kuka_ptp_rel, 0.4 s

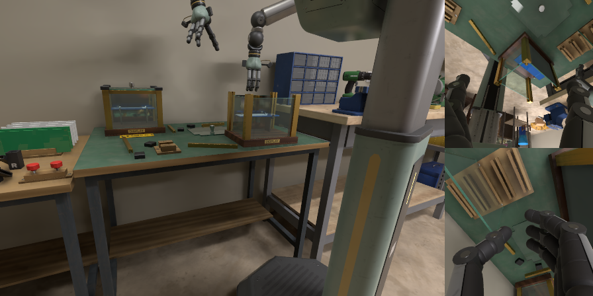R joints 109 34 -125 95 -63 14 7, 564 -223 999, 0 3 -100, -80 60 1, 18, tips 0 -19 145, 23 17 147, 0 17 146, -23 17 147. L joints 127 2 -139 71 -52 66 -88, 579 51 1171, -27 -13 -95, 36 -93 2, 126, tips 0 76 145, 23 -102 129, 0 -74 147, -23 -101 130. Torso joints 825. Base. Camera -238 667 1027, 72 -63 -29, -65 -76 3

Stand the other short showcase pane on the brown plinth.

R: PTP_REL {A1 -3.66, A2 0.48, A3 -0.06, A4 -12.68, A5 -2.34, A6 2.27, A7 -29.98}
R: GRIP(18.6)
L: PTP_REL {A1 0.00, A2 0.10, A3 0.05, A4 0.12, A5 0.00, A6 -0.11, A7 0.01}
